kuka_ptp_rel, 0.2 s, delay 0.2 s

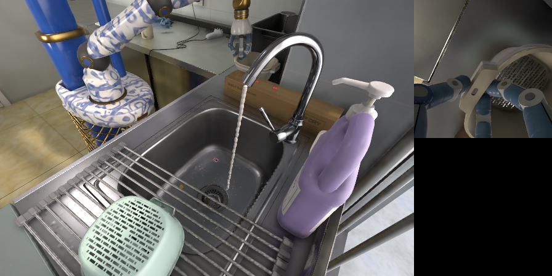R joints -33 52 50 52 -44 86 69, 447 475 885, 14 1 -99, 99 3 14, 16, tips 0 -25 147, 11 7 147, -9 6 148. Torso joints 362. Base. Camera 870 -338 1234, -43 57 -70, 79 61 2

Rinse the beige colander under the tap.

PTP_REL {A1 -0.28, A2 -0.49, A3 0.16, A4 -1.75, A5 0.33, A6 1.68, A7 -1.91}
GRIP(6.1)
SET_thumb({thumb_x 0.0, thumb_y 22.3, thumb_z -10.5})
SET_index({index_x -23.9, index_y -14.1, index_z -18.3})
SET_middle({middle_x 24.5, middle_y -14.5, middle_z -18.9})
